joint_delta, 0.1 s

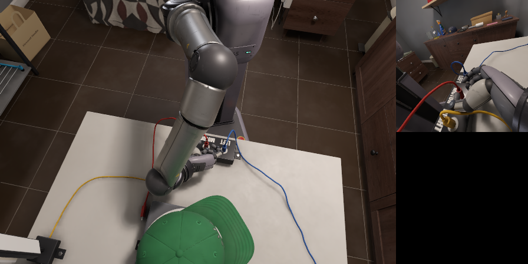R joints 116 -6 -29 96 -122 100 83, 342 -142 72, -85 29 -45, 38 91 -14, 18, tips 14 17 90, 14 59 91, 6 37 63, -8 34 55. Torso joints 728. Base. Camera 652 -241 755, -45 10 -89, 19 98 2

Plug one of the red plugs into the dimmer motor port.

R525544466451504520547497t500502500i500500500m500500500r500500500 B500500500
